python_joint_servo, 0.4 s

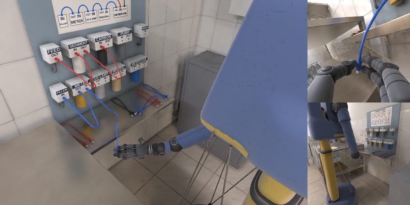R joints 7 13 -60 71 6 23 127, 600 234 684, 59 81 -4, 74 -56 -37, 7, tips 0 -15 176, 15 13 178, -15 15 178. Torso joints 896. Base. Camera -124 678 1644, 58 -58 -57, -69 -73 4
arm.servo_j([0.130, 0.230, -1.046, 1.241, 0.097, 0.397, 2.224])
arm.gripper.move(0.007)
arm.move_thumb(0.000, -0.015, 0.176)
arm.move_index(0.015, 0.013, 0.178)
arm.move_middle(-0.015, 0.015, 0.178)
torso.move(0.896)
base.move(0.000, 0.000, 0.000)

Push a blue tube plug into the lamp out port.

arm.servo_j([0.257, 0.459, -1.114, 1.533, -0.129, 0.242, 1.847])
arm.gripper.move(0.000)
arm.move_thumb(0.000, -0.001, 0.170)
arm.move_index(0.015, 0.002, 0.173)
arm.move_middle(-0.015, 0.003, 0.173)
